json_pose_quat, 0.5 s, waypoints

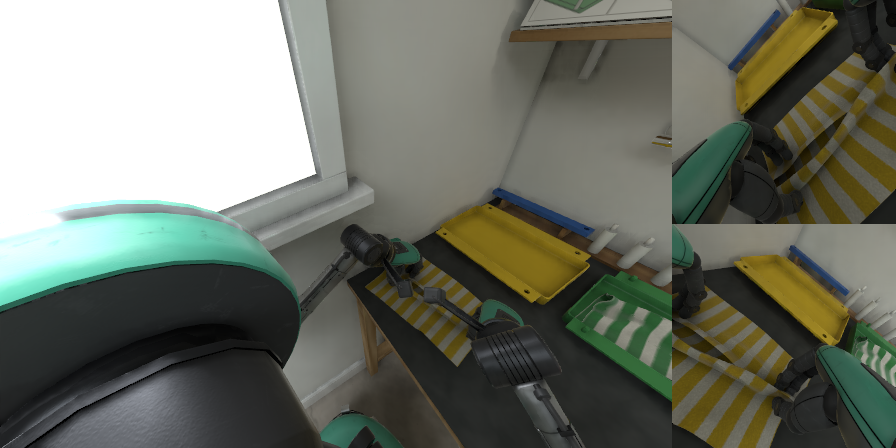R 421 80 16, 1 13 -99, 100 5 1, 0, tips 16 41 123, 23 56 125, 6 56 125, -10 44 56, -22 42 51. L 428 260 17, 4 8 -100, -98 21 -3, 38, tips 15 -21 125, 24 -73 126, 6 -74 125, -9 -40 65, -21 -39 60. Base. Head 50 35. Camera 134 68 515, 41 63 -66, 75 -64 -14
{"right": {"position": [0.421, 0.080, 0.016], "rotation": [0.043, -0.689, -0.722, -0.051], "gripper": 0.000, "thumb": [0.016, 0.041, 0.123], "index": [0.023, 0.056, 0.125], "middle": [0.006, 0.056, 0.125], "ring": [-0.010, 0.044, 0.056], "little": [-0.022, 0.042, 0.051]}, "left": {"position": [0.428, 0.260, 0.017], "rotation": [0.043, -0.629, 0.776, 0.017], "gripper": 0.038, "thumb": [0.015, -0.021, 0.125], "index": [0.024, -0.073, 0.126], "middle": [0.006, -0.074, 0.125], "ring": [-0.009, -0.040, 0.065], "little": [-0.021, -0.039, 0.060]}, "base": [0.000, 0.000, 0.000], "head": [0.874, 0.613]}

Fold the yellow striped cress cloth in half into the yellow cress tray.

{"right": {"position": [0.421, 0.080, 0.015], "thumb": [0.017, 0.053, 0.118], "index": [0.022, 0.050, 0.123], "middle": [0.006, 0.050, 0.122], "little": [-0.022, 0.042, 0.052]}, "left": {"position": [0.429, 0.260, 0.016], "gripper": 0.012, "thumb": [0.016, -0.037, 0.122], "index": [0.022, -0.062, 0.124], "middle": [0.006, -0.065, 0.123], "ring": [-0.010, -0.040, 0.062], "little": [-0.020, -0.039, 0.056]}}
